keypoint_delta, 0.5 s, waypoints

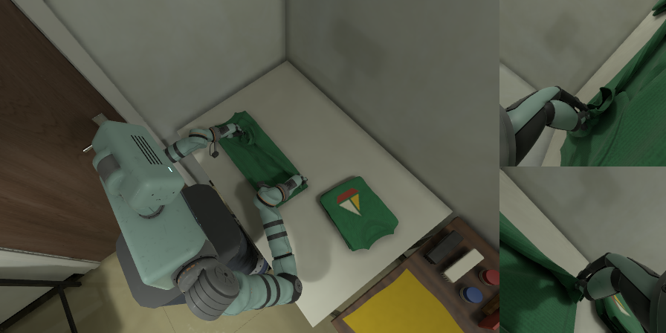R 73 1045 388, 37 90 24, 75 -44 49, 0, tips 15 41 101, 18 49 106, 3 42 104. L -175 1041 625, 37 90 24, -75 44 -49, 0, tips 16 -45 100, 19 -53 107, 4 -32 98. Base. Camera 1859, -11 91 41, 99 12 0

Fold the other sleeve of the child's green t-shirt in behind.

R496500498484508489514491509t497482504i500504499m500512501 L496501497489506493511493507t496520504i499503497m499481508 B500500500
